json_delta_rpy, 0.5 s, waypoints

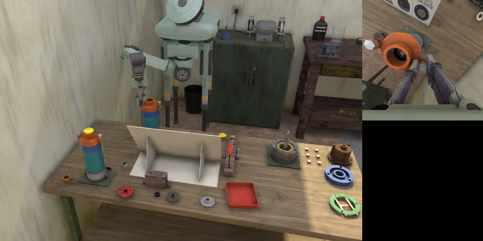R 633 -156 282, 0 1 -100, 44 -90 0, 17. Base. Camera 2137 407 1142, -83 -18 -53, -21 98 0

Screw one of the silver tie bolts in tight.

{"arm": {"position": {"x": -0.3, "y": -2.8, "z": 0.0}, "rotation": {"roll": -0.5, "pitch": 0.0, "yaw": -60.3}, "grip": 0.07}, "base": {"forward": 0.1, "left": 0.0, "turn_left": 0.0}}
